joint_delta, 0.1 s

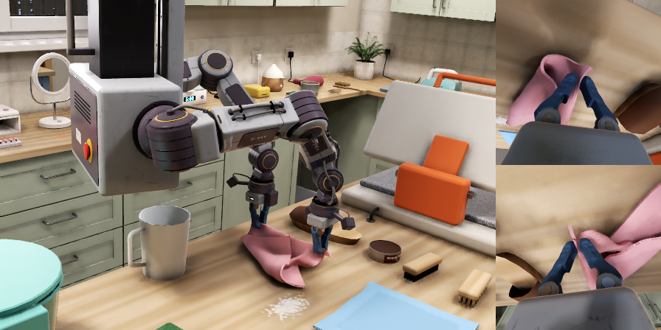R joints 101 4 41 71 46 -25 -129, 454 -116 49, 0 0 -100, -93 -38 -1, 4. L joints 105 1 45 91 45 -15 -68, 379 63 50, 0 -1 -100, 93 38 0, 5. Torso joints 685. Base. Camera -307 -1177 671, 44 84 -31, 90 -44 6

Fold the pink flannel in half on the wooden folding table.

R588529527580541475524496 L577525543553543453506502 T501 B500500500
